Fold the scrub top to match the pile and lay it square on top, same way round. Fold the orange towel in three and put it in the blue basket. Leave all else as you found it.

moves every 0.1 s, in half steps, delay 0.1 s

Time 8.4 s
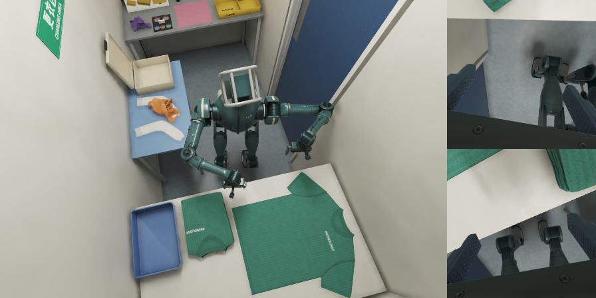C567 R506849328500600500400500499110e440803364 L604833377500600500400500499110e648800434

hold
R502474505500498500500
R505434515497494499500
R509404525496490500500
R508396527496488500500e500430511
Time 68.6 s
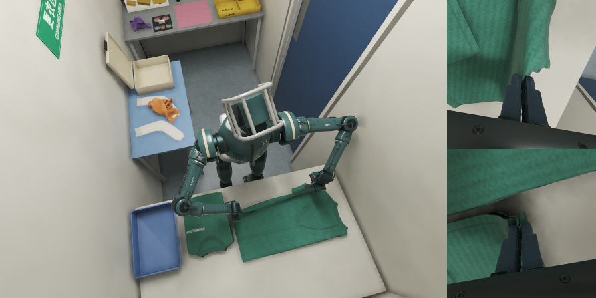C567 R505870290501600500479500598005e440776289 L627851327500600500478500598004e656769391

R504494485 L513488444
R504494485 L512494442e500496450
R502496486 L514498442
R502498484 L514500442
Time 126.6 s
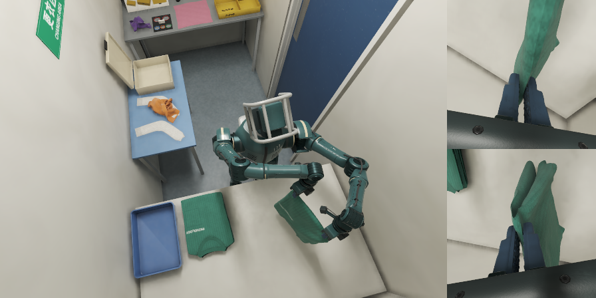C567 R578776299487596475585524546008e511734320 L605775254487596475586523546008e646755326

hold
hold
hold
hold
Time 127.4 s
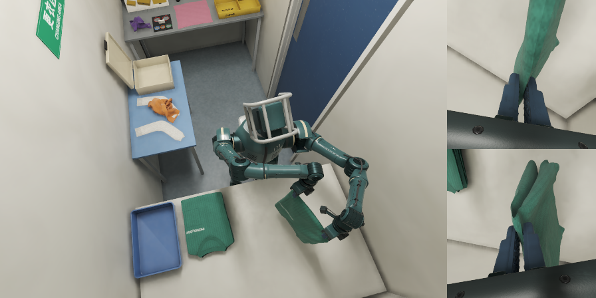C567 R578776299487596475585524546008e511734320 L605775254487596475586523546008e646755326

hold
hold
hold
hold
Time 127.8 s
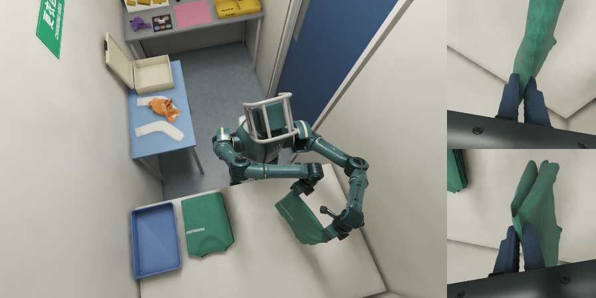C567 R578776299487596475585524546008e511734320 L605775254487596475586523546008e646755326

hold
hold
hold
hold
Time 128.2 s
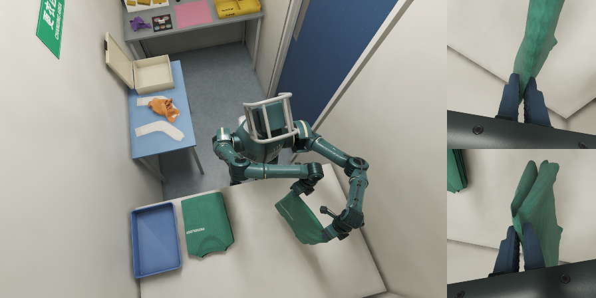C567 R578776299487596475585524546008e511734320 L605775254487596475586523546008e646755326

hold
hold
R484496494497488503500 L504498514497486503500
R468494488496474506500 L508494527496474506500
R460492483496468506500 L508490534494468507500
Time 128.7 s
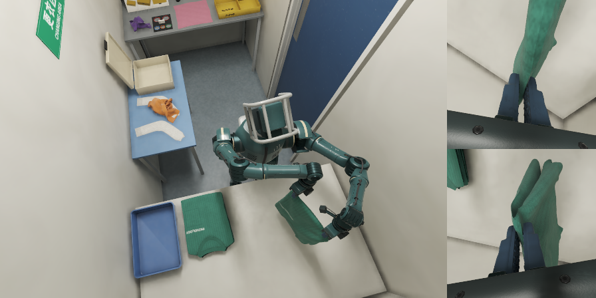C567 R576776298487595473582526551008e510734320 L605775256487596473582525551008e647755327

R461492480496468506500 L507490530497468508500
R463492477497468508500 L505492526497468508500
R466494473495468509500 L504494524497468508500e519492524
R468494473495468509500 L503494523496468506500
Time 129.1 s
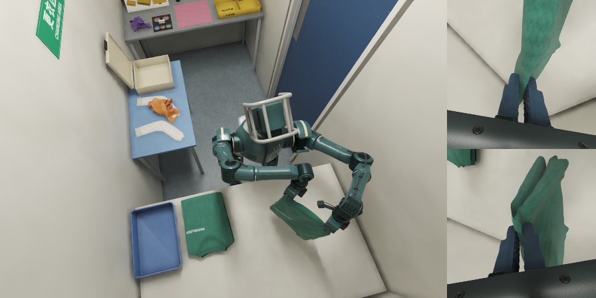C567 R568774294489594468567531567007e501733317 L606773262489594468567531567008e653756332

R469494470496468506500 L502494519496468506500
R470496467496468506500 L500494515496468506500
R470496467496468506500 L499496512497468508500
R472496466497468508500 L500496509497468508500
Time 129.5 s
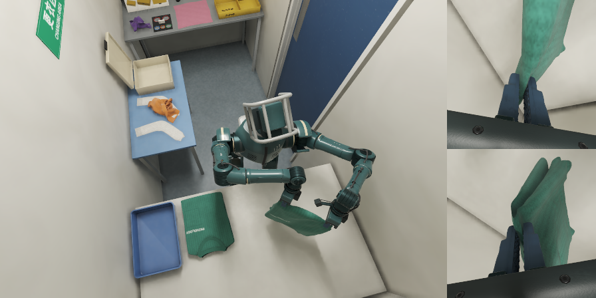C567 R562774287492592463548536580007e493734315 L607772266493592463549536579008e656754336

R474496466496468506500 L501498506497468508500
R478500464494468507500 L502498504494468507500
R477498462493468505500 L502498499493468505500
R480498459493470503500 L500498496493468503500
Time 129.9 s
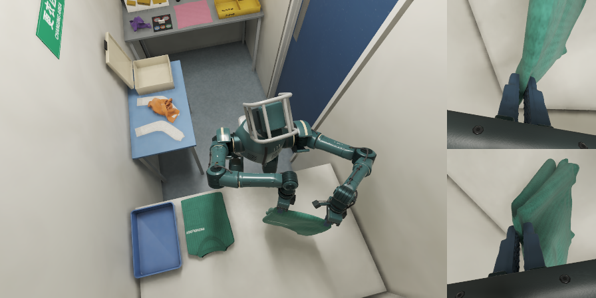C567 R557773280497591458527541587007e485737313 L607772267497591458528541587008e657754338

R482498453492470501500 L497498493492468501500e491486500
R485500446491470504500 L494500492492468501500e488484499
R487500440491470504500 L493500490492470501500
R488500433492470501500 L490500487492470501500
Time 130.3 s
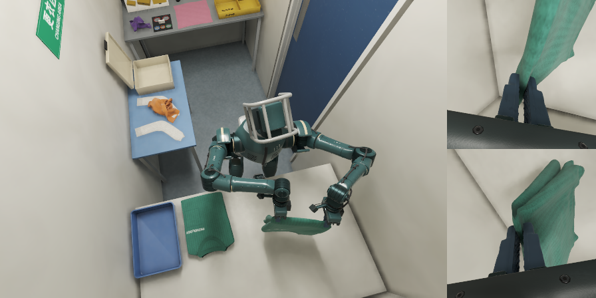C567 R553773270505588453507546588007e479740311 L606772265505588453507546588008e655752338

R489500431492470501500 L486500484492470501500
R491500425492470501500 L485500480492468501500
R494500422492468501500 L482500479492468501500
R496502417492468501500 L481500478492468501500
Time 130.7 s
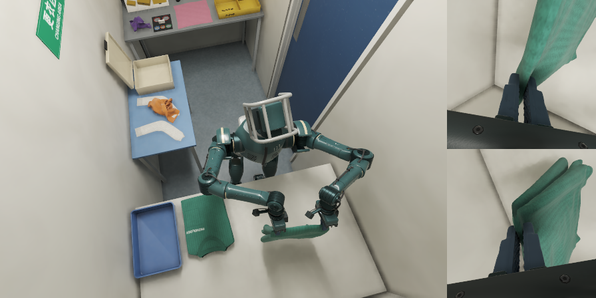C567 R551773255515586451487551585007e475745308 L603772262515586451487551585007e651749334

R496502412490470502500 L480502474493470503500
R500502410490470502500 L476504471493470503500
R503502409490468502500 L477504468490470502500e455484476
R504504406492468501500 L475502467490470502500
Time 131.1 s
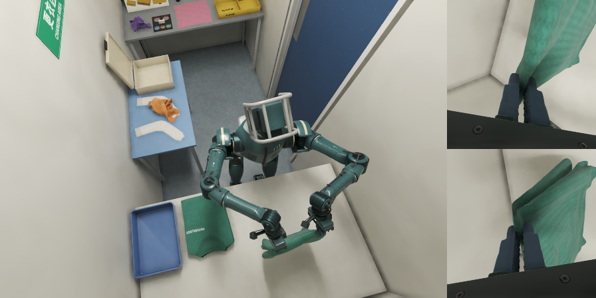C567 R551773237524583450468555577007e477751305 L599772256525583450468555577007e643747329

R504502411492470501500 L477500467492470501500
R505502441494480501500 L484502479496480500500
R503500477 L494502492
L501498502498500501500
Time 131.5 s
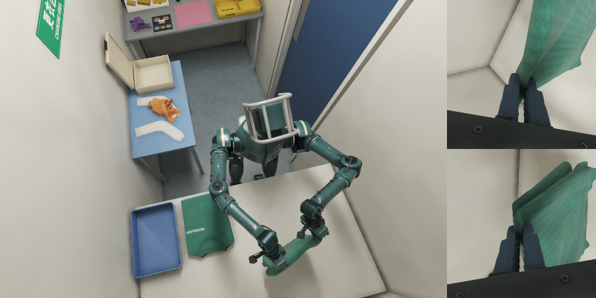C567 R551774222532581452455558568007e487756302 L595773250533581452456558568007e633745324

hold
hold
hold
hold
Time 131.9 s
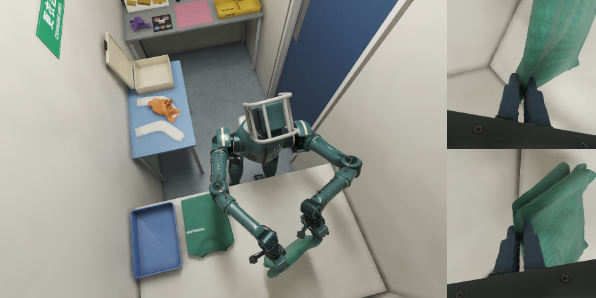C567 R551774222532581451455559568007e487756302 L595773251532581451456559568007e633745324

B500498497
B501493491
B501486483
B501480475
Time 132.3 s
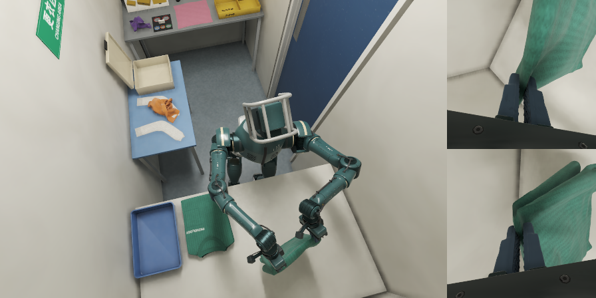C567 R547774222531581451456559568007e485756302 L592773250531581450457558569007e632745323

B502475468
B502470462
B502466458
B502464455
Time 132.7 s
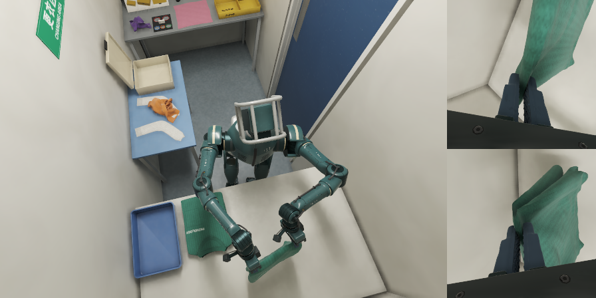C567 R520774221526581448463558572007e468756306 L566773244526581448464558573007e616745315

B502464454
B502464454
B502464455
B502466457
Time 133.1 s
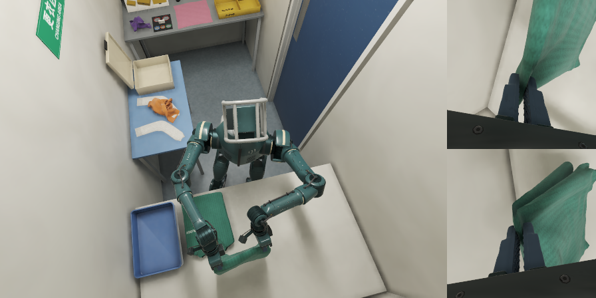C567 R482774224519581445473559577007e442756315 L531773241519581445474558577007e590745304

B502470461
B501474467
B501479474
B501485481
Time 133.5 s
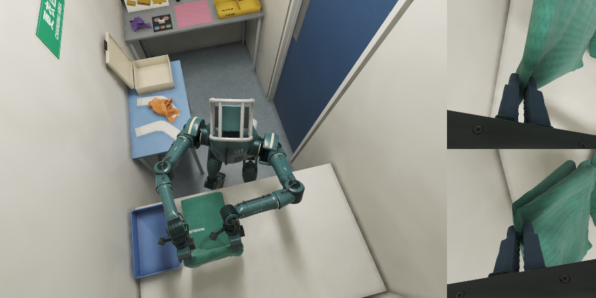C567 R452774230514581443482559579007e421756326 L503773242513581443482558579007e567745298

B501492489
hold
hold
hold
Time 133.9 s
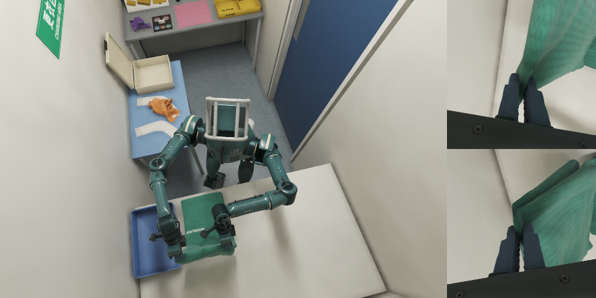C567 R445774232512581443484559579007e415756330 L496773242512581443484559580007e559745296

hold
hold
R500500500
hold
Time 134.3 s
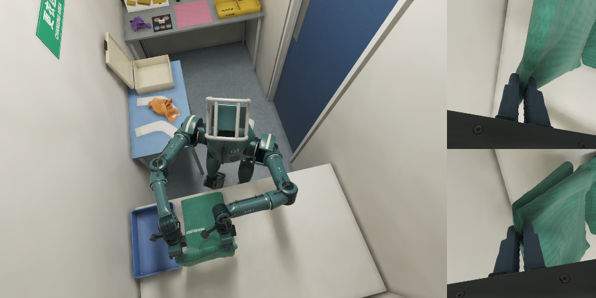C567 R445774232512581443484559579007e415756330 L496773242512581443484558580007e560745296

hold
hold
hold
hold
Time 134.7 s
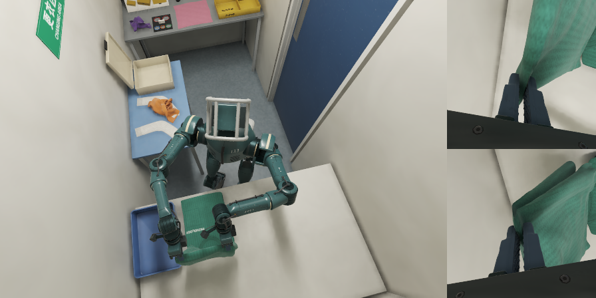C567 R445774232512581443484559579007e415756330 L496773242511581443484558580007e559745296

hold
hold
hold
hold
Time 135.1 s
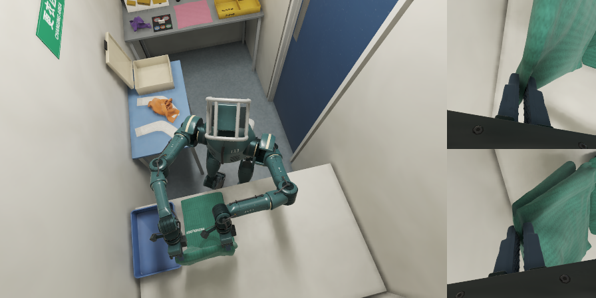C567 R445774232512581443484559579007e415756330 L496773242511581443484558580007e559745296

hold
hold
hold
hold
hold
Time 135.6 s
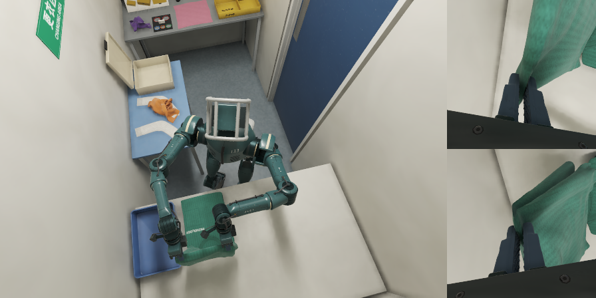C567 R445774232512581443484559579007e415756330 L496773242511581443484558580007e559745296

hold
hold
hold
hold
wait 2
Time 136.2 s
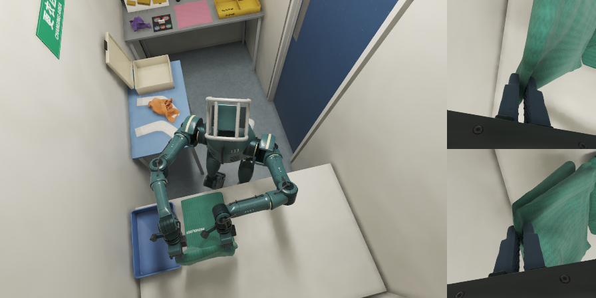C567 R445774232512581443484559579007e415756330 L496773242511581443484558580007e559745296

hold
R498510477493500499500 L500512476493500499500
R497524453485502496500 L499524454486500498500
R498538455485502496500 L498538457485500496500
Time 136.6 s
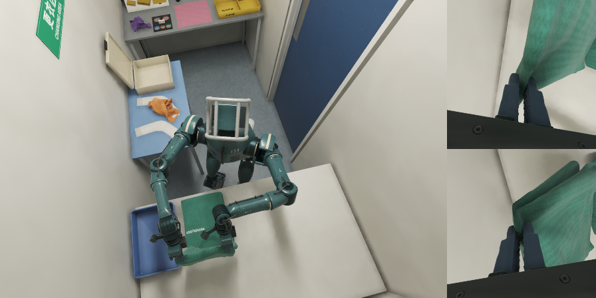C567 R445775229512579440484561577007e415757329 L496774239512579440484561578007e559746296

R498542475488502497500 L498542475488500497500
R498546495491500500500 L498548496
R498552505 L500554504
R499552512503500501500 L499552512503500501500
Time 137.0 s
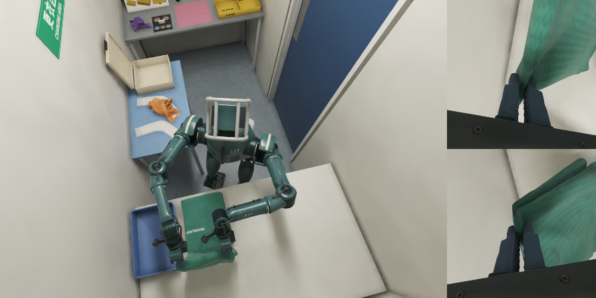C567 R445784225513574434485567573007e412763328 L496783235513575435485567573007e559750294

R495546519507500501500 L495546519504500500500e507510497
R492538532507500501500 L493538534507502501500e504504498
R489536544507500501500 L491534543507500501500
R487534550507500501500 L488532551508500503500
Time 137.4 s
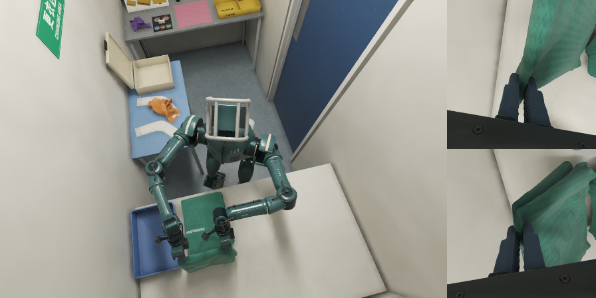C567 R444794230513577437485564575007e406766330 L495793240512577438485564576007e560753293

R487532554507500501500 L487534556510500502500
R487532556510500502500 L490534557509500500500
R487532554510500502500 L489532555507500501500
R487534550510500502500 L488534551507500501500
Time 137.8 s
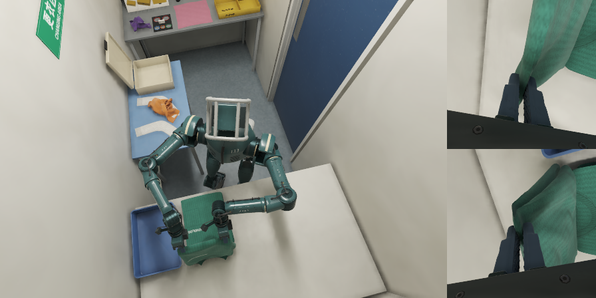C567 R441801241512581442484559579007e397768336 L492800251512581442484559579007e561754292

R488536547507502501500 L488536547509500500500
R489538544507502501500 L489536544509500500500e492504497
R489538544507500501500 L491536543507500501500
R489538544507500501500 L492536545507500501500
